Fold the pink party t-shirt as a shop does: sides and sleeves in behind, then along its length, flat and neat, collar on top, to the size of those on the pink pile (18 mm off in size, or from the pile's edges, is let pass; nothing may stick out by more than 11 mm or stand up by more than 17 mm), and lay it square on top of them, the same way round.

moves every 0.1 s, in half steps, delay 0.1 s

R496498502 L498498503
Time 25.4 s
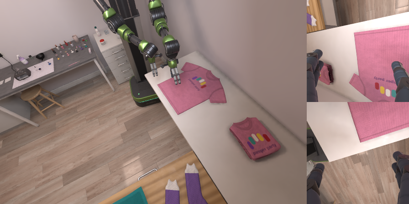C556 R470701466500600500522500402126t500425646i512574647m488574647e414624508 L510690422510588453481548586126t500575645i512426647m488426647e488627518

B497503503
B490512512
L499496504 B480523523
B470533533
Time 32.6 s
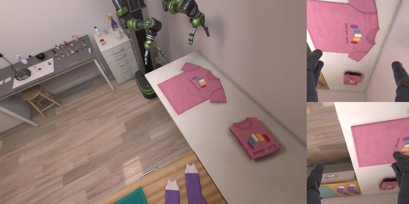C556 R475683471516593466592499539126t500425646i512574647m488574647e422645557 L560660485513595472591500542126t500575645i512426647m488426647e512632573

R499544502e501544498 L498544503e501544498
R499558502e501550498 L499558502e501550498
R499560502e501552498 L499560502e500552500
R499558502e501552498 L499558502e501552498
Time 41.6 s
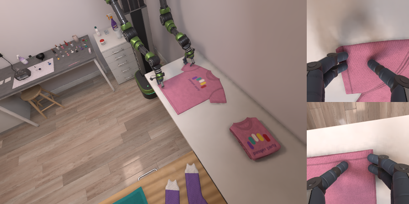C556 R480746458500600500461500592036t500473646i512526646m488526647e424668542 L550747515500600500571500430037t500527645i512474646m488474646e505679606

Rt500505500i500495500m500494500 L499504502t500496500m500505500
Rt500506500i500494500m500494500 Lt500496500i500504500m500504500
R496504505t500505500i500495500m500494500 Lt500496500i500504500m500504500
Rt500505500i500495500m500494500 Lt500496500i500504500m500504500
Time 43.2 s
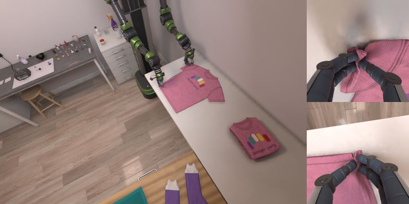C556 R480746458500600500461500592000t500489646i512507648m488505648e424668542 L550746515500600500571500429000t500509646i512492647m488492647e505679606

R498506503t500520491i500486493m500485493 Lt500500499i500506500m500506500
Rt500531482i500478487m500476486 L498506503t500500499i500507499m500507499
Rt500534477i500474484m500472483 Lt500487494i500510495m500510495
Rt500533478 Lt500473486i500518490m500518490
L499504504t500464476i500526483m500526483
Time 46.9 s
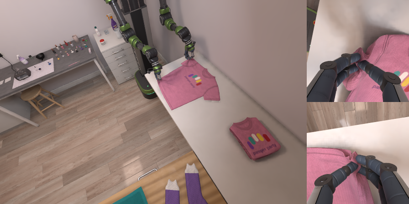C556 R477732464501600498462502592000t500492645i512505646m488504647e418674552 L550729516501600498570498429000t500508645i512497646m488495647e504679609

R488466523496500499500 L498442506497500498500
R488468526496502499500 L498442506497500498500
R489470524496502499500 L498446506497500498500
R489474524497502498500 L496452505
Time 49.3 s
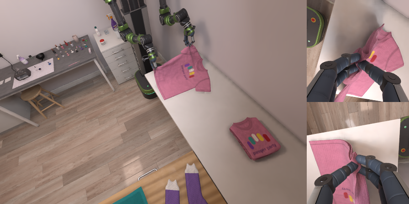C556 R472711476505599489463512592000t500492645i512505646m488504647e410679564 L548696519505599488570488430000t500508645i512497646m488495647e504680610

R491444516494502498500 L496432509494500495500
R491444516 L496432509494500495500
R492444517496502499500 L496432509492500497500
R494444515495500496500 L496432509492500497500
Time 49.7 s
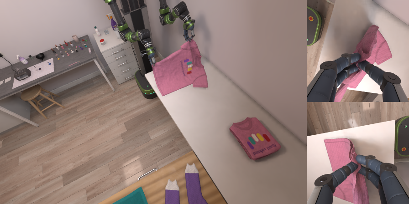C556 R470700479507599486464516592000t500493645i512505646m488504647e409679565 L548683520508598483570482431000t500508645i512497646m488495647e504679608

R494442515495500496500 L497432508492500497500
R492442514495500496500 L497432508492500497500
R492440514494500498500 L496432509492500497500
R492440511494500498500 L496432509492500497500
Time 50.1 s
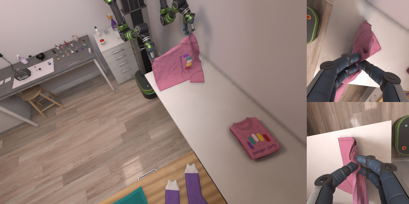C556 R469691481508598483465519592000t500493645i512505646m488504647e409679566 L548672521510597479570478432000t500508645i512497646m488495647e506678605

R493440512494502498500 L496432509492500497500
R493440512495502496500 L497432508492498497500
R493440512495502496500 L497430508492498497500
R493438510495502496500 L497432508494500495500
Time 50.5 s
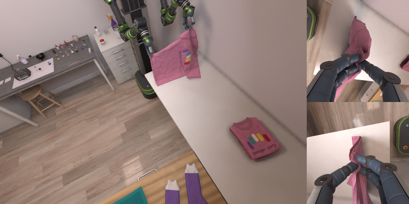C556 R468680483510597479466523591000t500493645i512505646m488504647e411679565 L547659522512596474569473433000t500508645i512497646m488495647e507677600

R493436510494502498500 L496432509494500495500
R494436511494502498500 L496432509492500497500
R494436511492500497500 L497432508491500496500
R494436511494500495500 L497430508491500496500
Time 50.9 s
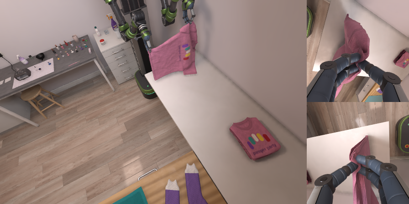C556 R467669484511596476467526591000t500493645i512505646m488504647e413678562 L547648523514594470569469435000t500508645i512497646m488495647e510674594

R494436511495500496500 L497432508492500497500
R494434511495502496500 L497432508492500497500
R494432508494502498500 L497432508492500497500
R494432508494502498500 L497432508491500496500
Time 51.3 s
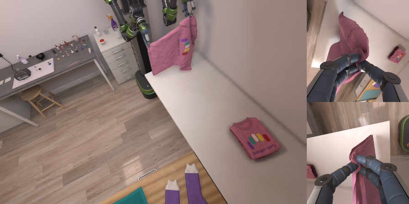C556 R467658486514595473468530590000t500493645i512505646m488504647e417677559 L546636524516592465568464436000t500508645i512497646m488495647e513670586

R494432508494502498500 L497432508491500496500
R496434509495502496500 L497434508492500497500
R494438508495502496500t500531479 L497438508494500495500
R495446506495500496500 L497446508495500496500
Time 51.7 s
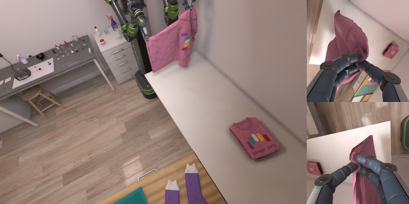C556 R466646487515594469470534589000t500493645i512505646m488504647e422674553 L546624525518590460567459438000t500508645i512497646m488495647e516665578

R496458505496500499500 L496458505495500496500
R498470503 L498470503
R498484503498500499500
hold
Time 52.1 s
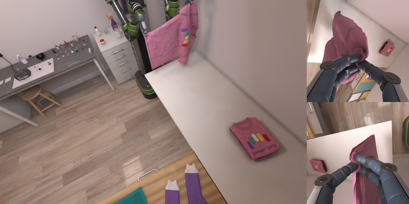C556 R466639487516593467470537588000t500493644i512505646m488504647e426671549 L546617525520588458566456439000t500508645i512497646m488495647e518660572

hold
hold
hold
hold
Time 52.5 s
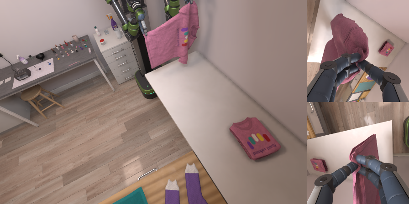C556 R466638487516593466470537588000t500493644i512505646m488504647e426671549 L546616525520588458566456439000t500508645i512497646m488495647e518659572

hold
hold
hold
hold
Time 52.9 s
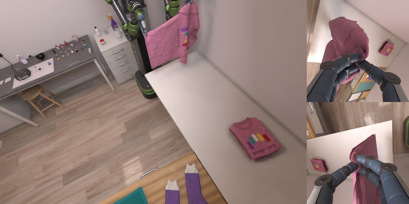C556 R466638487516593466470537588000t500493644i512505646m488504647e426671549 L546616525520588458566456439000t500508645i512497646m488495647e518659572

hold
hold
hold
hold
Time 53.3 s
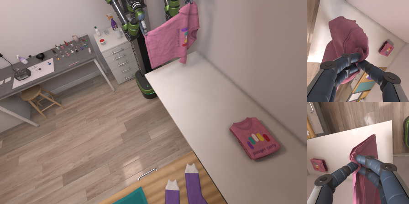C556 R466638487516593466470537588000t500493644i512505646m488504647e426671549 L546616525520588458566456439000t500508645i512497646m488495647e518659572

hold
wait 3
R500506500 L500504500
R501514498 L500512497
R503524492502502501500 L503524492502498501500
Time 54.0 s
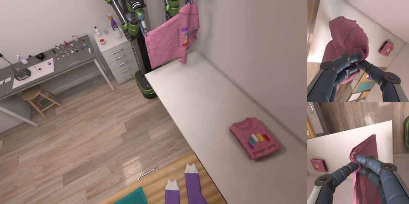C556 R466638487516593466470537588000t500493644i512505646m488504647e426671549 L546616525520588458566456439000t500508645i512497646m488495647e518659572

R504532488 L504532488
R506538482 L506538482503498502500
R508544479502500501500 L507542478503498502500
R512542474 L510540473503498502500
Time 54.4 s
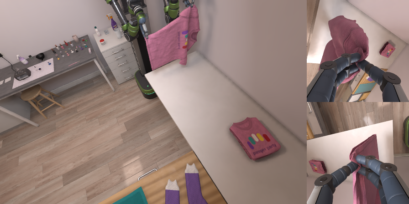C556 R467643485515593467471536589000t500493644i512505646m488504647e424672551 L547621523519589459567457439000t500508645i512497646m488495647e517663576

R514540468500498503500 L513538470503500502500
R516534465 L516534465503502502500
R516532462 L518532463503502502500
R519530462500498500500 L519530462504500501500
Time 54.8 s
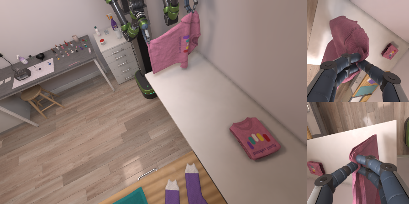C556 R469651480514594468470535589000t500493644i512505646m488504647e422673553 L549628517518590461568460438000t500508645i512497646m488495647e516665579

R518528459 L517528460504500501500
R518526459500498500500 L518526459
R517526458500498500500 L518524459502502501500
R517526460 L520524460502502501500
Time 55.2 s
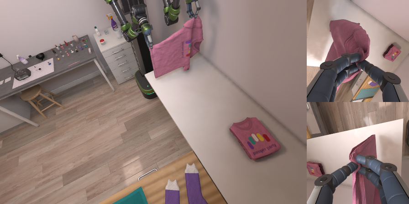C556 R473656472514594468469535588000t500493644i512505646m488504647e422673551 L553634510517592464568463437000t500508645i512497646m488495647e516665579

R517528460499498502500 L520526460504502501500
R519530462499498502500 L519530462
R516530462 L519530462
R516530462 L518530463500500500500
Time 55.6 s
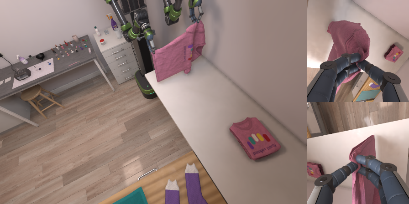C556 R476661465514594469467534588000t500493644i512505646m488504647e422672549 L556639502516593466568465435000t500508645i512497646m488495647e517664578

R515532464 L518530463502500501500
R516532462500498500500 L516532465
R518534463 L515532464
R518534463 L516534465
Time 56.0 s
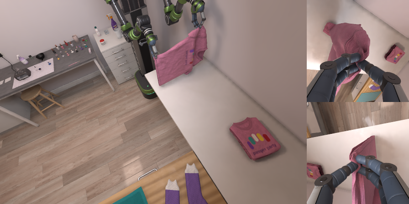C556 R479667458514594469467534588000t500493644i512505646m488504647e423671547 L560645496515593467568466435000t500508645i512497646m488495647e517664578

R516534465 L518532463500500500500
R515534464 L516534465502500501500
R514534465 L516532465
R514532468 L515532466
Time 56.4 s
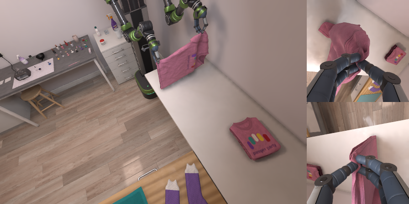C556 R482672452514594469466534588000t500493644i512505646m488504647e424670544 L562650490515593467568466435000t500508645i512497646m488495647e518663577

R512528471498498499500 L514528471
R510522477 L510522477500500500500
R508516483 L508516483
R504510491
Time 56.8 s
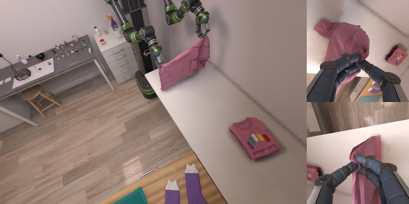C556 R485678446514594469465534587000t500493644i512505646m488504647e425668542 L565656483514594468568467435000t500508645i512497646m488495647e518662576

hold
hold
hold
hold
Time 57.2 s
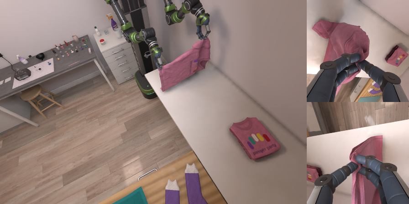C556 R486680444514594469465534587000t500493644i512505646m488504647e425668542 L566658482514594468568467434000t500508645i512497646m488495647e518662575

hold
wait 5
R498498503 L498498503
R496498505 L498498506 B502500500
R494498511 L496498509 B504500500
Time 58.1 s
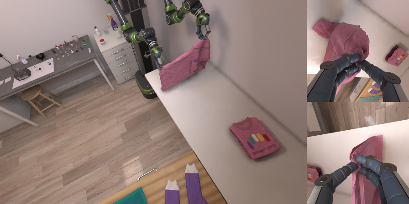C556 R486680444514594469465534587000t500493644i512505646m488504647e425668542 L566658482514594468568467434000t500508645i512497646m488495647e518662576

R493498512 L493498512 B506500500
R492500517 L492500517 B507500500
R489498522 L489500522 B509500500
R488498526 L488498526 B511500500
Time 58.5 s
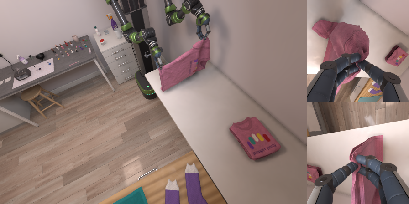C556 R486680444515594469465534587000t500493644i512505646m488504647e425669541 L566658482514594468568467435000t500508645i512497646m488495647e519663575

R486498529 L486498529 B513500500
R484500531 L486498532 B514500500
R483500532 L484500535 B514500499
R482498534 L482498537 B515500499
